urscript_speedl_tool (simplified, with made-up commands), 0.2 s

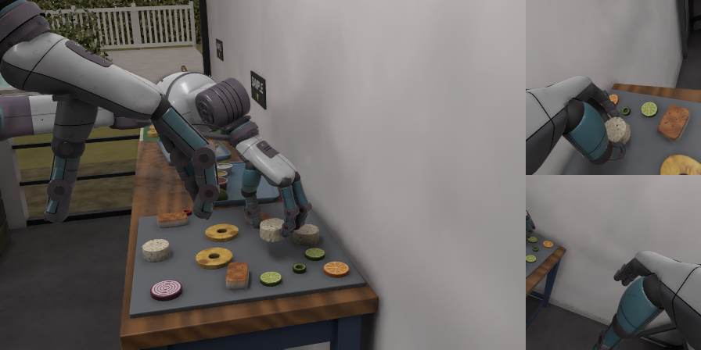R -139 184 466, 1 100 0, 100 -1 9, 119, tips 21 -14 152, 30 130 154, 6 130 155. L 6 410 895, 0 100 0, -87 0 50, 46, tips 22 -24 153, 34 -90 155, 9 -90 155. Camera 496, -1 33 94, 100 3 0

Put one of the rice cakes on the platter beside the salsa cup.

right: speedl(in_tool([0.000, 0.000, 0.000, 0.00, 0.00, 0.00]), a=5)
right: rq_move(0)
right: set_thumb([0.000, 0.000, 0.000])
right: set_index([0.000, 0.000, 0.000])
right: set_middle([0.000, 0.000, 0.000])
left: speedl(in_tool([-0.037, 0.025, -0.109, 0.00, 0.00, 0.00]), a=5)
left: rq_move(188)
left: set_thumb([0.000, 0.000, 0.000])
left: set_index([0.000, 0.000, 0.000])
left: set_middle([0.000, 0.000, 0.000])
